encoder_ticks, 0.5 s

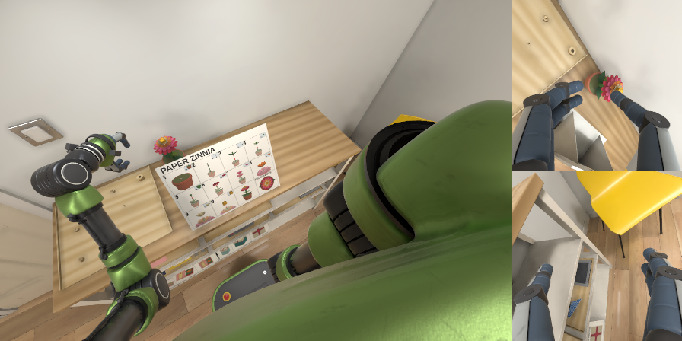R joints 97 -18 93 78 -70 33, 201 -598 800, 37 -68 -63, -92 -20 -33, 126, tips 0 -75 146, 12 74 147, -12 74 147. L joints 2 16 122 31 -73 145, 642 161 1141, 54 -13 -83, 64 -58 50, 40, tips 0 29 146, 12 -28 147, -12 -28 146. Torso joints 668. Base. Camera 93 -34 1660, 46 -26 -85, -48 -88 0
3148,1843,3110,2937,1255,2424,126,0,-75,146,12,74,147,-12,74,147,2065,2232,3442,2404,1222,3697,40,0,29,146,12,-28,147,-12,-28,146,668,0,0,2048

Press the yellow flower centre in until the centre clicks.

done
